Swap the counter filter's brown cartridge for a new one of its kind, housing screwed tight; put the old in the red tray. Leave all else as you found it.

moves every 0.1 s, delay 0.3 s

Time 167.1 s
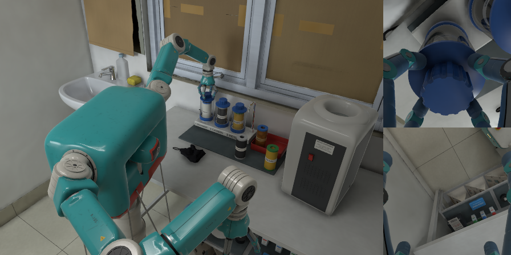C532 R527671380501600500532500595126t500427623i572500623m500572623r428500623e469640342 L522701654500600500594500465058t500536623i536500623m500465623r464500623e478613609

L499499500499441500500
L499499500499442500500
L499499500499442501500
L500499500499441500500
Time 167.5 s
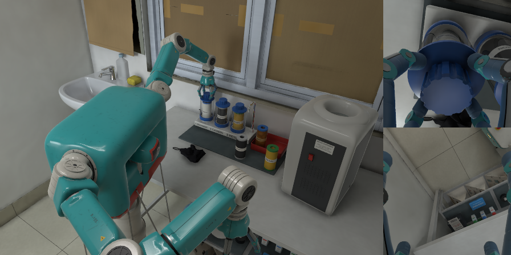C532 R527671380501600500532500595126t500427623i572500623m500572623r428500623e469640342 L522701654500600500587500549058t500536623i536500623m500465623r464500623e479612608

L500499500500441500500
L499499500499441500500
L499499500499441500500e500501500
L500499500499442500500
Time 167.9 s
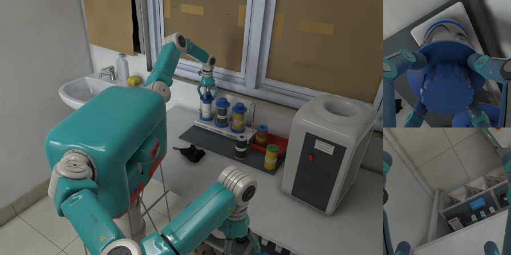C532 R527671380501600500532500595126t500427623i572500623m500572623r428500623e469640342 L522701654500600500519500598058t500536623i536500623m500465623r464500623e480611608

L500499500499442500500
L499499500499441500500
L499499500499445500500t500496500i496500500m500504500r504500500
L499499500499466500500i495500500m500505500r505500500
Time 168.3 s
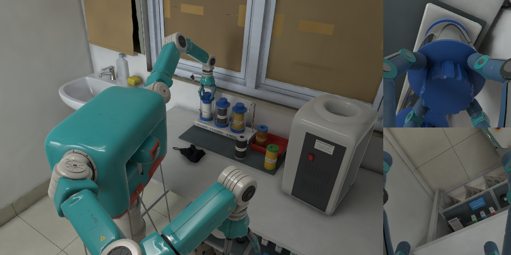C532 R527671380501600500532500595126t500427623i572500623m500572623r428500623e469640342 L522701654500600500437500578058t500536623i536500623m500465623r464500623e481611607

Lt500495500i495500500m500505500
L500499500500501500500t500495500i495500500m500505500r505500500
L500499501500507500500t500496500i495500500m500505500r505500500
L500499501500524500500t500496500i494500500m500506500
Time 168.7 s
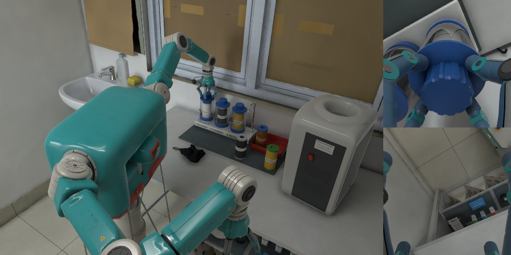C532 R527671380501600500532500595126t500427623i572500623m500572623r428500623e469640342 L522701654500600500403500526051t500532623i533500623m500468623r467500623e482610607

L499500500501543500500t500501500i494500500m500501500r505500500
L499500500501554500500i494500500r499500500
L500501501501557500500i493500499
L500501501501558500500i492500499r500500499e496503502
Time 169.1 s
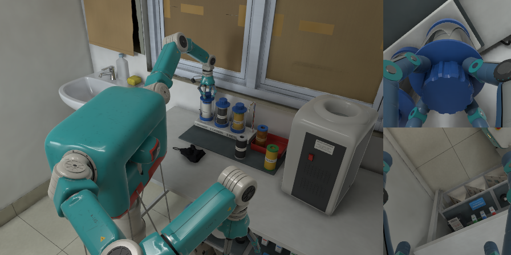C532 R527671380501600500532500595126t500427623i572500623m500572623r428500623e469640342 L522701654500600500413500549045t500529623i531500624m500471624r470500623e482610607

L500501501501558499500
L501501501501559499500
L501501501501559499500i492500499
L501501500501558499500i492500499
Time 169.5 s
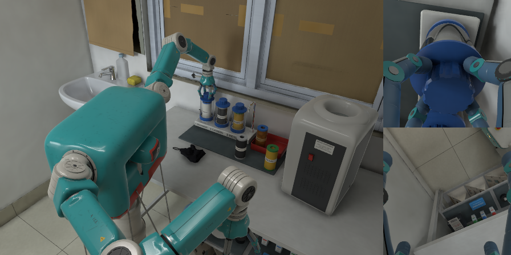C532 R527671380501600500532500595126t500427623i572500623m500572623r428500623e469640342 L522701654499600500478500598047t500531623i529500624m500470624r469500623e481611607

L501501500501558499500r501500500
L502501500500559499500i491500499
L502501499500559499500r501500500
L501501499500559499500t500494498i488500495m500509497r509500497
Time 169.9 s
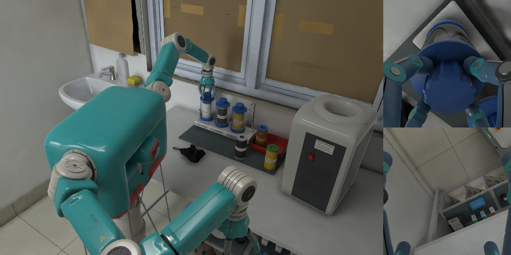C532 R527671380501600500532500595126t500427623i572500623m500572623r428500623e469640342 L521701654499600500560500580047t500531623i528500625m500471624r468500623e480611608

L501502498500559500500t500483494i472500486m500525489r525500490e496504502
L501501498500559500500t500473487i461500474m500537478r537500479
L500501498500558500500t500472485i459500471m500538475r540500476
L500500498500558500500m500537476
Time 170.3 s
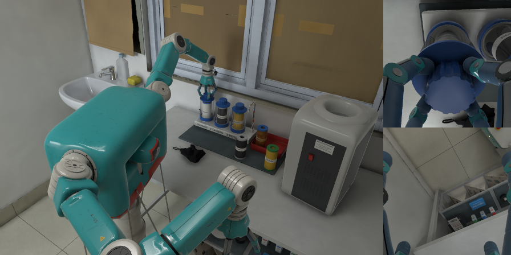C532 R527671380501600500532500595126t500427623i572500623m500572623r428500623e469640342 L522701654500600501600500506044t500530623i526500624m500473623r469500623e479612608

L499500497500559500500i460500472r539500477
L499500498500559500500t500473486i460500473
L498500498500559501500
L498500498501558501500
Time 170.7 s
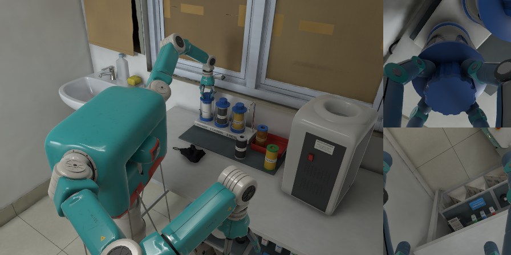C532 R527671380501600500532500595126t500427623i572500623m500572623r428500623e469640342 L522701654500600501569500428040t500528622i525500623m500474622r470500622e478613609

L497500499501554500500t500479491i468500482m500530484r531500485e495503502
L497500500500536500500t500493498i488500496m500511497r512500497
L497500500500515500500t500501500i501500500m500499500r499500500
L497500500500504500500t500502500i502500500m500498500r498500500
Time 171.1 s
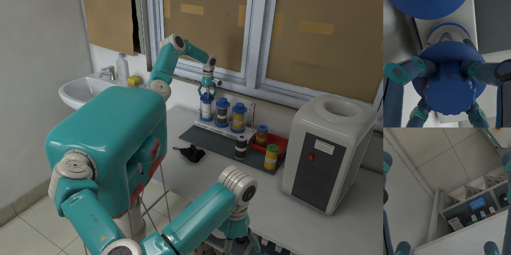C532 R527671380501600500532500595126t500427623i572500623m500572623r428500623e469640342 L523702654500600500490500400040t500528622i524500623m500474622r470500622e478613609

Lt500503500i503500500m500497500r497500500
L498500501500501500500t500504500i503500500m500497500r496500500
Lt500506500i510500499m500493500r495500500
L499499500t500504500i510500499m500494500r498500500
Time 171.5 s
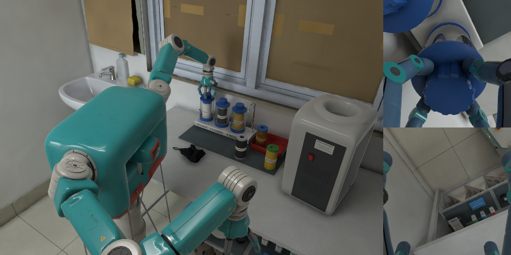C532 R527671380501600500532500595126t500427623i572500623m500572623r428500623e469640342 L522702654501600500467500405046t500530622i528500624m500471623r468500623e477614609

Li508500499m500496500
L499499500500495500500t500500501i502500500
L500499500500476500500i499500500
L500499500499455500500
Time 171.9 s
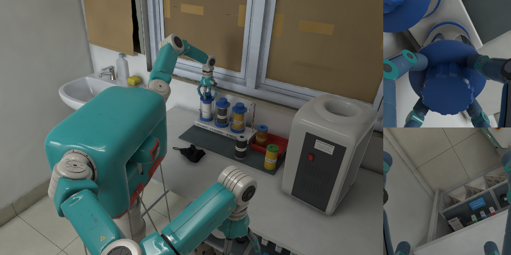C532 R527671380501600500532500595126t500427623i572500623m500572623r428500623e469640342 L522702654500600500467500406057t500535623i536500623m500465623r464500623e477614609

L500499500499445500500
L500499500499442500500
L499499500499442500500
L499499500499442500500
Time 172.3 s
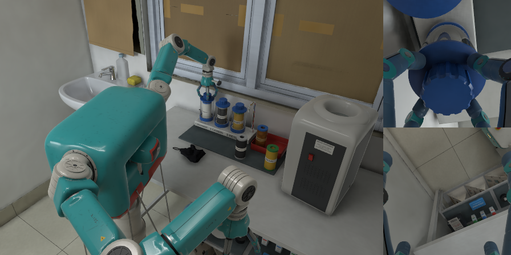C532 R527671380501600500532500595126t500427623i572500623m500572623r428500623e469640342 L522702654500600500511500401057t500535623i536500623m500465623r464500623e477613609

L500499500499442500500
L500499500499442500500
L499499500499442500500e500501501
L499499500499443500500
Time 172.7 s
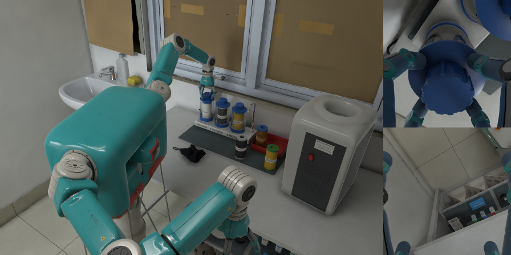C532 R527671380501600500532500595126t500427623i572500623m500572623r428500623e469640342 L522702654500600500583500444057t500535623i536500623m500465623r464500623e478613608

L500499500499443500500
L499499500499442501500
L500499500499442501500
L499499500499442500500
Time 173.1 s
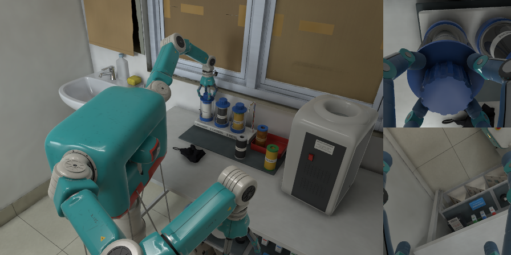C532 R527671380501600500532500595126t500427623i572500623m500572623r428500623e469640342 L522702654500600500597500525057t500535623i536500623m500465623r464500623e479612608

L499499500500442500500
L499498501500442500500
L500499500499442500500
L500499500499442500500
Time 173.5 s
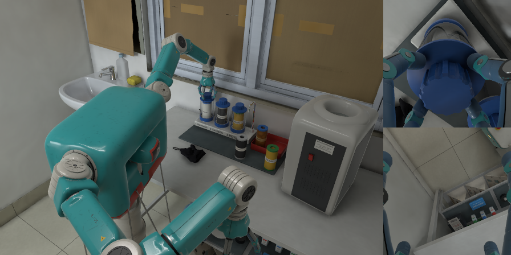C532 R527671380501600500532500595126t500427623i572500623m500572623r428500623e469640342 L522702654500600500543500590057t500535623i536500623m500465623r464500623e480612608

L499499500499442500500
L499499500499442500500e499501501
L500499500499443500500
L500499500499447500500t500495500i496500500m500504500r503500501
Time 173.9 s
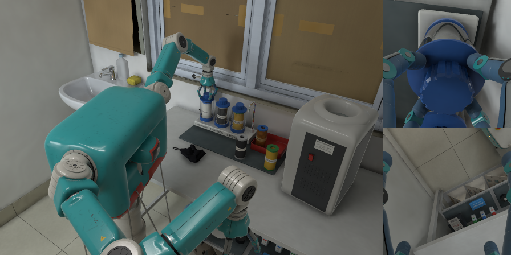C532 R527671380501600500532500595126t500427623i572500623m500572623r428500623e469640342 L522702654500600500460500592057t500535623i536500623m500465623r464500623e481611607

L499499501499467500500t500494500i495500500m500505500r504500501
L499499500500489500500i495500500m500505500r504500500
L499499500500500500500t500494500i495500500m500505500r505500500
L500499500500506500500t500494500i495500500m500505500r506500500
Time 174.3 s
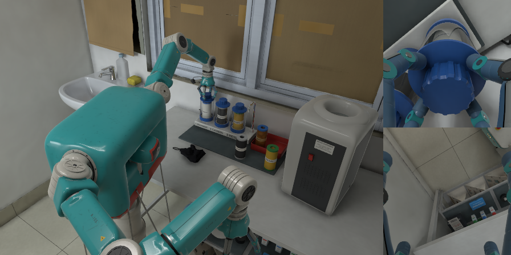C532 R527671380501600500532500595126t500427623i572500623m500572623r428500623e469640342 L522702654500600500407500536054t500533623i535500623m500466623r465500623e481611607

L500499500500523500500t500494499i495500500m500505500
L500500500500542500500t500498499i495500500m500500499r505500500
L500500500501553500500t500492497i492500497m500509497r509500497
L500501500501557500500t500481492i476500490m500525489r525500489
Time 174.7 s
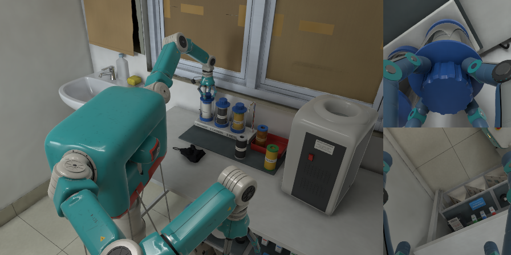C532 R527671380501600500532500595126t500427623i572500623m500572623r428500623e469640342 L522701654500600500408500540045t500529624i530500623m500470624r470500623e481611607

L500501500501558500500t500472485i464500479m500537479r537500478
L500500500500558500500t500470483i461500476m500539476r539500475
L500500500500557499500
L500500499501557499500i463500477
